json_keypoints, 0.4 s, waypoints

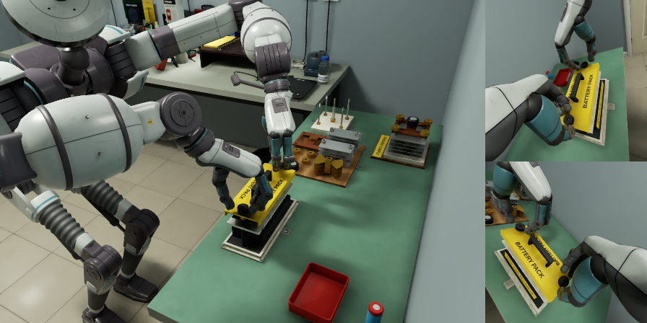R 723 -112 145, 0 0 -100, 93 37 0, 32, tips 21 32 153, 34 84 155, 9 84 154. L 729 82 145, 2 2 -100, -61 79 0, 31, tips 22 -32 153, 33 -84 154, 9 -84 154. Base. Camera 1040 -680 674, -40 74 -54, 89 45 -5
{"right": {"points": [723.0, -112.5, 265.1, 699.2, -122.1, 145.1, 747.0, -102.8, 145.1], "thumb": [21.1, 31.9, 153.1], "index": [34.0, 84.0, 154.7], "middle": [9.5, 83.7, 154.3]}, "left": {"points": [726.7, 79.8, 265.0, 713.2, 102.0, 145.0, 744.3, 61.4, 144.9], "thumb": [21.6, -32.2, 152.9], "index": [33.3, -83.8, 154.2], "middle": [9.1, -83.8, 154.3]}, "base": [0.0, 0.0, 0.000]}

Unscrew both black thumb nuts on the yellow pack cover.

{"right": {"points": [723.9, -111.6, 263.6, 698.8, -106.1, 143.6, 748.8, -117.1, 143.6], "thumb": [20.8, 32.1, 153.1], "index": [34.0, 83.4, 154.6], "middle": [9.5, 83.8, 154.4]}, "left": {"points": [728.7, 81.9, 262.7, 728.5, 108.2, 142.8, 731.8, 56.8, 142.6], "thumb": [21.8, -32.8, 152.9], "index": [33.3, -83.7, 154.2], "middle": [9.1, -84.3, 154.3]}, "base": [0.0, 0.1, 0.000]}
